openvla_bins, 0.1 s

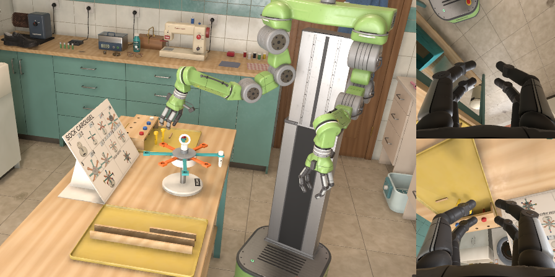R -180 -70 1955, -36 79 50, -41 34 -85, 34, tips 18 -25 147, 18 25 147, -18 25 147, -18 -25 147. L 384 188 1553, -7 90 42, 69 35 -63, 35, tips 18 26 147, 18 -25 147, -18 -26 147, -18 26 147. Base. Camera 1809, 7 -90 -43

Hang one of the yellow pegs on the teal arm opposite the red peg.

115 129 145 130 118 126 68 128 128 128 128 128 128 128 128 128 128 128 128 128 128 128 128 128 128 70 128 128 128 128 128 128 128 128 128 128 128 128 128 128 128
